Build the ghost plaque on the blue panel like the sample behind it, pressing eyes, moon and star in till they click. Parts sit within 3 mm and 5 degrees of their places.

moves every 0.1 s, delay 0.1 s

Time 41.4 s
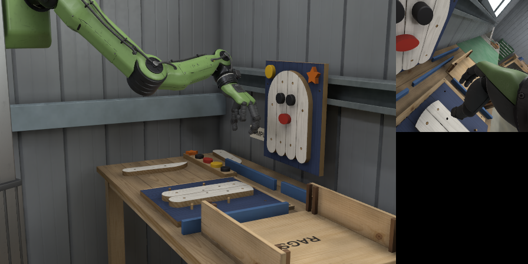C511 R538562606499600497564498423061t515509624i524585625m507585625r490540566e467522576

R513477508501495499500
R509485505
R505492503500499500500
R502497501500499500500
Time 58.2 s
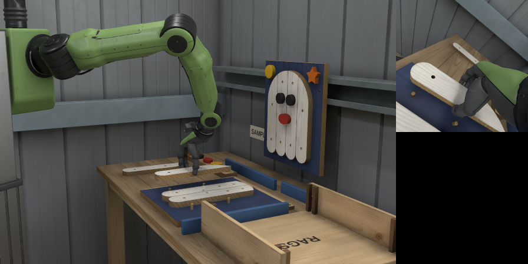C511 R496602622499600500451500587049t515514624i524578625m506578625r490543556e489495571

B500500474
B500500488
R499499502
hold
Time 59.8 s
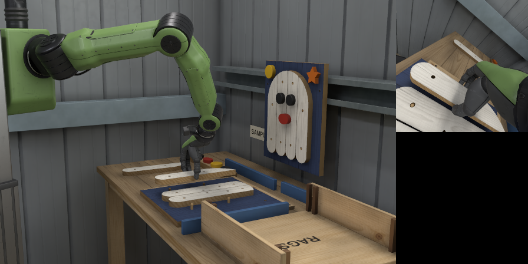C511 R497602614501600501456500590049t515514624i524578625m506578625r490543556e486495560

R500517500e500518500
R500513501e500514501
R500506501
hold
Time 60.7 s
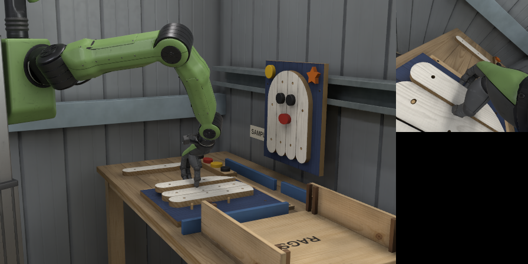C511 R497608614501600500456500590049t515513624i524577625m506577625r490543556e486501560

Rt500498500i500502500m499501500
Rt500497500i500503500m500503500
Rt500495500i500504500m500504500
Rt500494500i500505500m500506500r500499503
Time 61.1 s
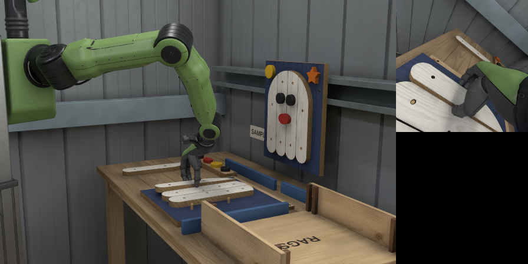C511 R497608615501600500456500590052t515513624i524579625m506579626r490543556e486501560

Rt500493500r500498506
Rr500497507
Rm501501499r500499506
Rt499497500r500500504
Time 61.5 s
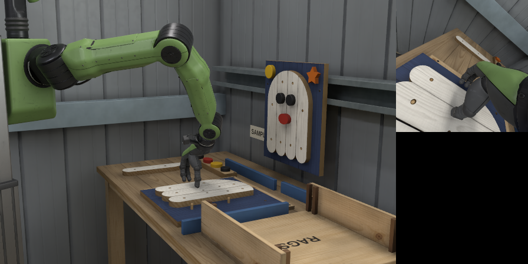C511 R497609615501600500456500590062t515508624i524584625m506585626r490541561e486501560

Rr500500503
hold
hold
R500500499
R500495499t499499500e500495499
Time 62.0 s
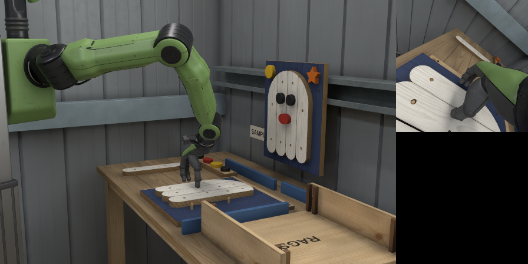C511 R497608615501600500456500590063t515506624i524584625m507585625r490540566e486501560

R500486500e500487499
R500480500t500502500e500481499
R499481500t501503500e500481499
R499486499e500487499
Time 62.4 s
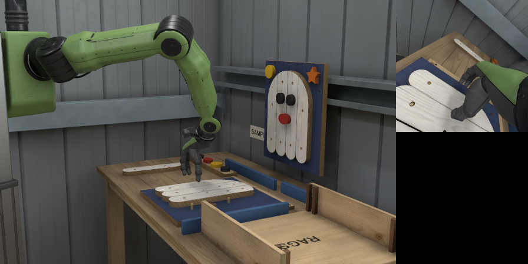C511 R497602615501600501456500590063t514506624i524584625m507585625r490540566e486497560

hold
Rt500501500
hold
hold
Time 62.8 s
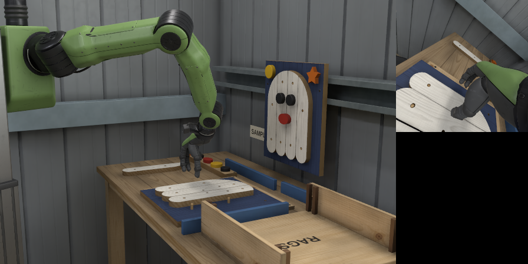C511 R497600614501600501456500590061t515508624i524584625m507585625r490540566e486493559

hold
B500500502
B500500510
B500500524
R500500502 B500500539
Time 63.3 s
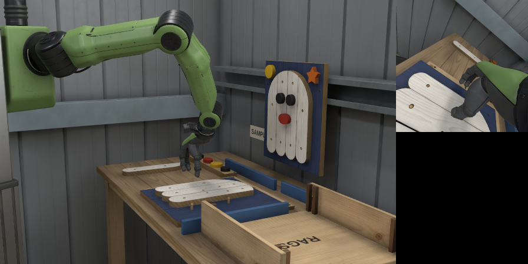C511 R497600615501600501455500589061t515508624i524584625m507585625r490540566e487493561

B500500552
R499499502 B500500562
B500500568
B500500571
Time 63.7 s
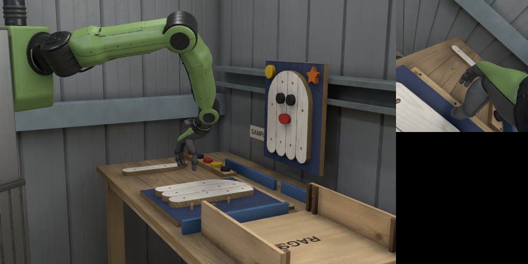C511 R492600636501600501442500581061t515508624i524584625m507585625r490540566e490493580

R499500500 B500500571
B500500567
B500500560
B500500550
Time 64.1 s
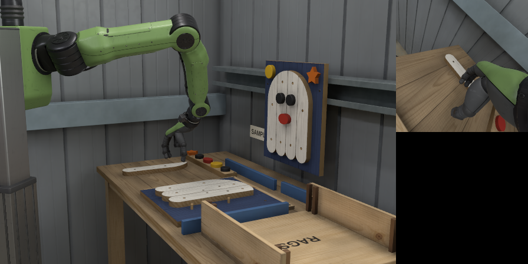C511 R480600663500600501426500567061t515508624i524584625m507585625r490540566e491493608

B500500538
B500500524
R501500499 B500500510
hold
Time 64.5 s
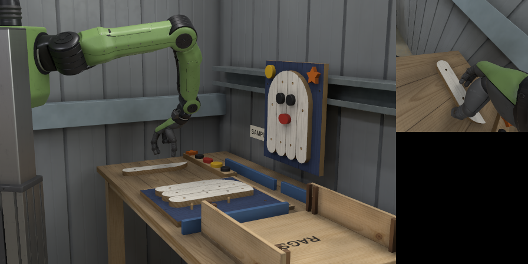C511 R471600677500600501418500558061t515508624i524584625m507585625r490540566e488493624

R501500499
hold
hold
hold
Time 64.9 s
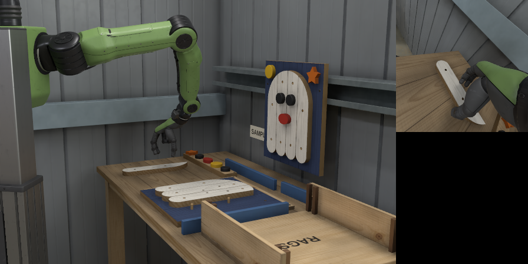C511 R471600677500600501418500557061t515508624i524584625m507585625r490540566e488493624

R497499502500503500500
R495498504500506500500
R493498505500510500500
R491498507500513500500
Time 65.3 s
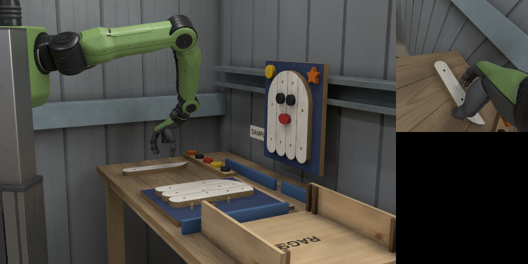C511 R470600678500600501421500561061t515508624i524584625m507585625r490540566e488493623

R490497508500515500500
R489496509500516500500
R489496508500517501500
R489496507500517501500
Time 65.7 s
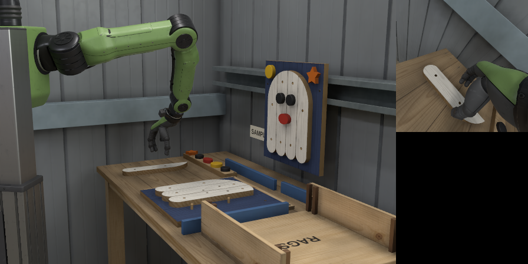C511 R466598681500600500436500577061t515508624i524584625m507585625r490540566e488492621

R490496506500515500500
R492496505500512500500
R494497504500509500500
R496498503500506500500
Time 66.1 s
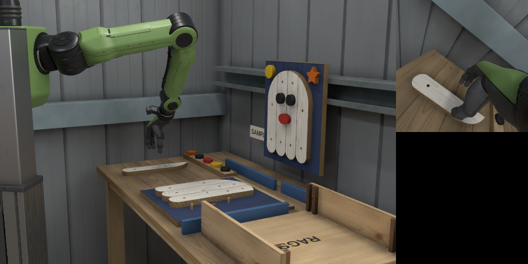C511 R462597684500600500455500589061t515508624i524584625m507585625r490540566e488491621

R498499501500503500500
hold
hold
hold
R500504500e500504500
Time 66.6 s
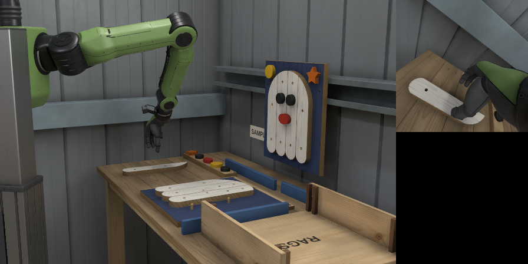C511 R461596685500600500461500592061t515508624i524584625m507585625r490540566e488491621

R500512500e500511501
R500520500e500518501
R500525501e500522501
R500528501e500522501
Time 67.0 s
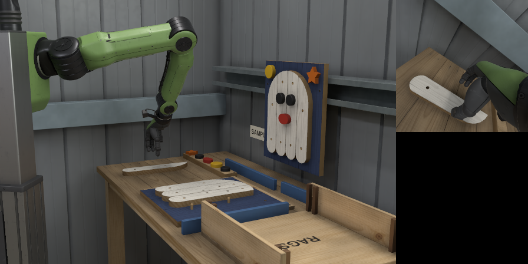C511 R461601684500600500461500592061t515508624i524584625m507585625r490540566e488496621

R499526501e500522501
R499524502e500521500
R499520503e500521500
R499514503e500516500
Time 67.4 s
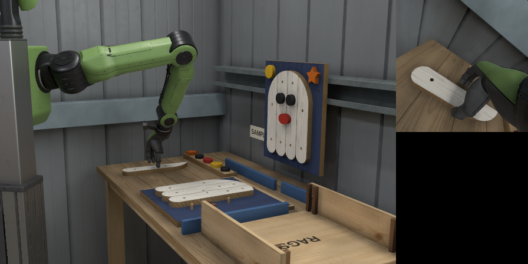C511 R461612684500600499461501592061t515508624i524584625m507585625r490540566e488506621

hold
hold
hold
hold
